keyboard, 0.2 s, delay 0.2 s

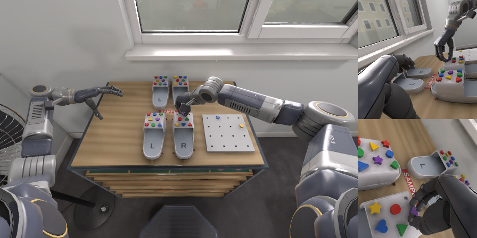R 21 527 451, -1 100 1, -67 -1 74, 11, tips 15 33 124, 24 60 125, 7 58 125, -10 40 65, -22 39 59. L -298 466 433, 65 76 -8, -67 53 -52, 96, tips 15 23 117, 21 -116 118, 4 -117 119, -12 -117 115, -28 -114 95. Base. Head 0 52. Camera 622, 0 79 61, 100 0 0

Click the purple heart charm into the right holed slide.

R> a1 r1 q4 x11 ring 0 0 -2 little 0 0 -1 L> x1
